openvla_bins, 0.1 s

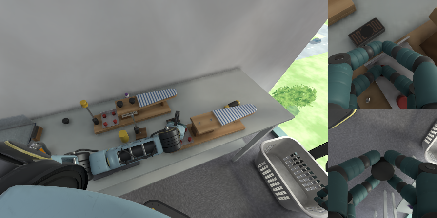R 454 260 396, 0 63 78, 78 -49 39, 4, tips 19 -10 130, 19 10 130, -19 14 130, -19 -11 130. L 63 90 700, 19 -7 98, 96 21 -17, 0, tips 19 6 131, 19 -7 131, -19 -7 130, -19 6 130. Base. Head 23 52. Camera 1470, 0 -62 -78

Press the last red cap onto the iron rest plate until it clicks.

125 122 133 128 129 129 0 128 128 128 128 128 128 128 128 128 128 128 128 128 125 125 128 128 128 0 128 128 128 128 128 128 128 128 128 128 128 128 128 128 128 128 128
